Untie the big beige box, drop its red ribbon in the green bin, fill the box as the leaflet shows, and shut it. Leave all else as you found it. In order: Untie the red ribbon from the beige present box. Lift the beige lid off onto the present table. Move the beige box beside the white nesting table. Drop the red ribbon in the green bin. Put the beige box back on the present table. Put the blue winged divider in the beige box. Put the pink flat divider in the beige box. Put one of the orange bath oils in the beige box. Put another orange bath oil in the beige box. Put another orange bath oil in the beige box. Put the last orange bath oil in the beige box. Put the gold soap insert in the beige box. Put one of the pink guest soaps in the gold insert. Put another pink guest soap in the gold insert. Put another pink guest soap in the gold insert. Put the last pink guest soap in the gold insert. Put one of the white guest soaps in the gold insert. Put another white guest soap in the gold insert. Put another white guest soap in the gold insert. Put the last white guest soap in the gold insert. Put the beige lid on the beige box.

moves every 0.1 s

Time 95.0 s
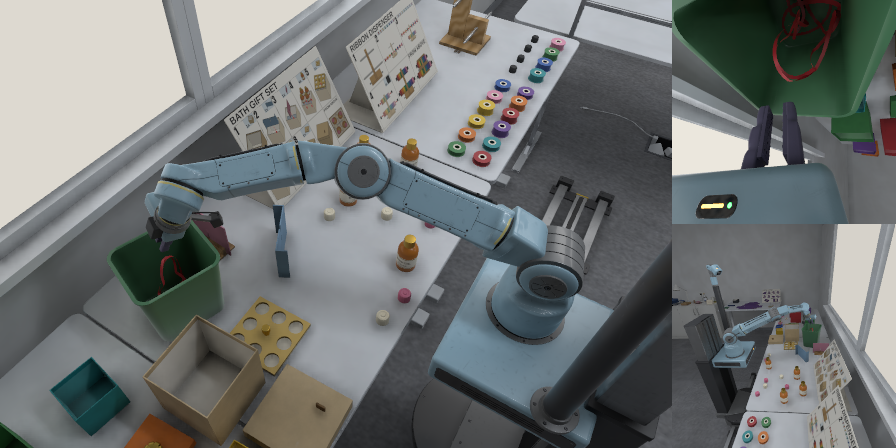C550 R409711414459591504550526418013e511661421

hold
R500499500500500500500
R500500500
hold
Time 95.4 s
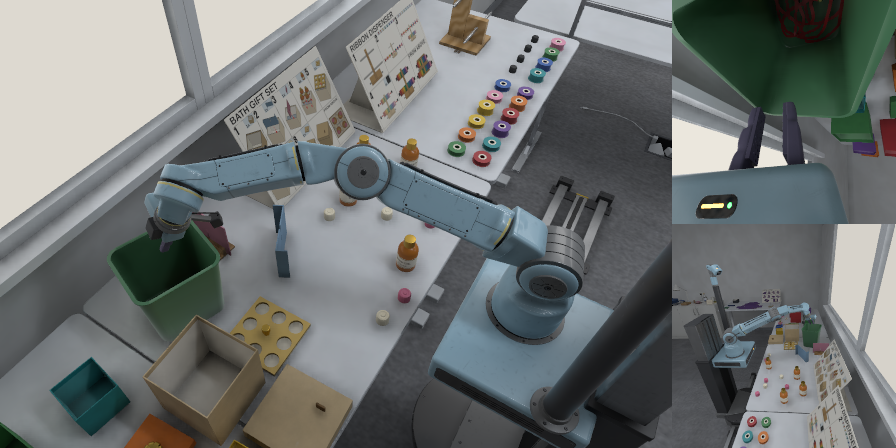C550 R409711414459591504551526418022e511661420

hold
hold
hold
R501492499
R503486496500499499497
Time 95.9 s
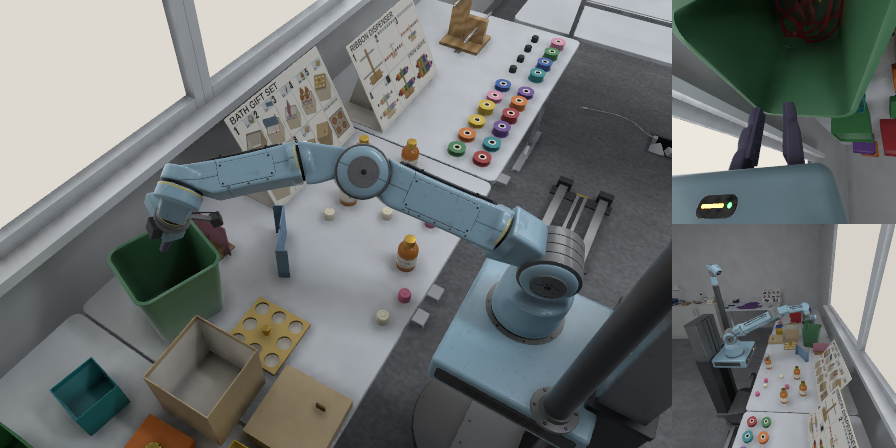C550 R409710414459591504550526418022e512660420

R511491483500497497500
R520501469501494494500
R526506460501492493500
R529509457501492492500e506485496
